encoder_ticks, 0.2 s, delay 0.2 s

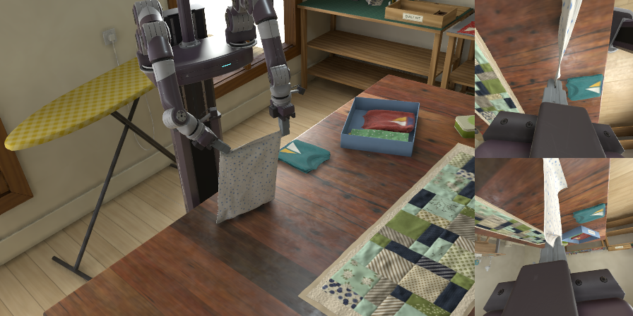R joints 10 39 48 61 59 53 34, 506 -116 326, 8 67 -73, -100 4 -8, 4. L joints -11 48 19 79 -6 35 -77, 515 118 320, 0 6 -100, -100 4 0, 2. Torso joints 985. Base. Camera 1784 -618 1214, -76 32 -56, 44 89 -9
2166,2492,2599,2745,2716,2647,2439,4,1927,2590,2263,2943,1978,2451,1173,2,985,0,0,2048

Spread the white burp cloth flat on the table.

2157,2613,2530,2650,2687,2655,2488,0,1933,2694,2227,2833,1980,2489,1162,3,985,0,0,2048
